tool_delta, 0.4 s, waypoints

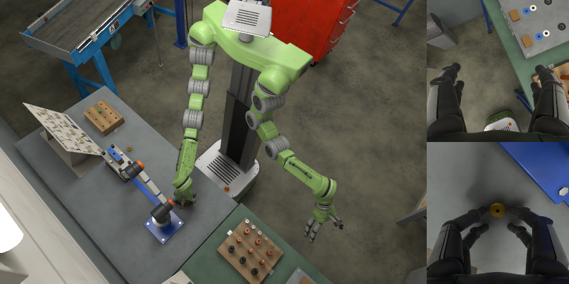R -97 1487 511, 0 100 0, -100 0 5, 35, tips 19 -26 146, 18 26 146, -18 26 146, -18 -26 147. L 524 1244 298, 23 87 -44, -92 5 -38, 126, tips 18 74 147, 18 -74 147, -18 -74 147, -18 74 147. Base. Camera 1505, 3 86 51, 100 -4 0

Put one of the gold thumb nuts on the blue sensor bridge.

R500500502500500500473t500509500i500493500m500493500r500508500 L500500501i500500500m500500500 B500500500
